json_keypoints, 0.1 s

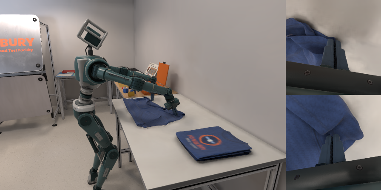R 610 -373 24, 40 -3 -92, 91 -9 40, 3. L 603 64 18, -1 9 -100, 54 -84 -8, 2. Base. Camera -135 -1533 581, 35 89 -28, 93 -37 -1
{"right": {"points": [561.6, -369.6, 133.8, 599.3, -371.8, 19.3, 619.9, -373.7, 28.4]}, "left": {"points": [603.9, 53.5, 137.5, 608.9, 54.9, 17.1, 596.8, 73.7, 18.9]}, "base": [0.0, 0.0, 0.000]}

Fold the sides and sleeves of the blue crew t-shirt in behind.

{"right": {"points": [560.1, -369.2, 142.7, 596.7, -371.5, 27.8, 619.7, -373.7, 37.9]}, "left": {"points": [601.2, 58.3, 154.6, 610.7, 57.6, 34.5, 597.7, 76.6, 35.5]}, "base": [-0.1, -0.1, 0.000]}
